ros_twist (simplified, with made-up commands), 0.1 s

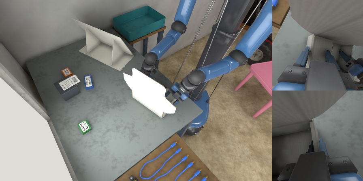R 585 -131 878, 49 6 -87, 12 -99 0, 13. L 557 81 944, 46 -27 -85, 11 -93 35, 57. Base. Camera 1009 318 1720, -39 -44 -81, -74 67 0

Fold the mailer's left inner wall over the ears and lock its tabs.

right_twist: {linear: {x: 0.000, y: 0.000, z: 0.000}, angular: {x: 0.00, y: 0.00, z: 0.00}}
right_gripper: {position: 0.008}
left_twist: {linear: {x: -0.001, y: 0.001, z: -0.071}, angular: {x: 0.29, y: 0.05, z: -0.02}}
left_gripper: {position: 0.052}
cmd_vel: {linear: {x: 0.000, y: 0.000}, angular: {z: 0.00}}
